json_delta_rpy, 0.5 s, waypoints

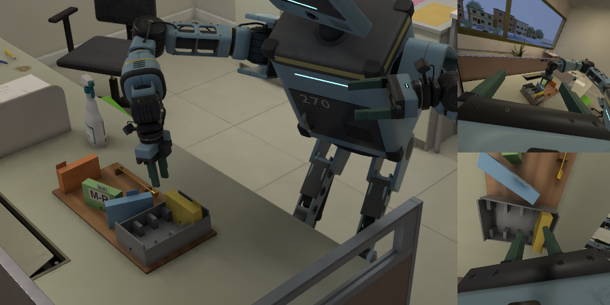R 532 -298 165, -1 9 -100, -99 -17 -1, 37. L 427 209 484, 53 -84 -7, -84 -54 8, 110. Base. Camera 1651 731 1164, -69 -49 -52, -56 83 -4

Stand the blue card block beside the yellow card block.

{"right": {"position": {"x": 33.9, "y": -71.2, "z": -11.8}, "rotation": {"roll": -20.1, "pitch": -3.5, "yaw": 33.5}}, "left": {"position": {"x": -0.2, "y": -0.2, "z": 0.0}}, "base": {"forward": -0.1, "left": 0.0, "turn_left": 0.0}}
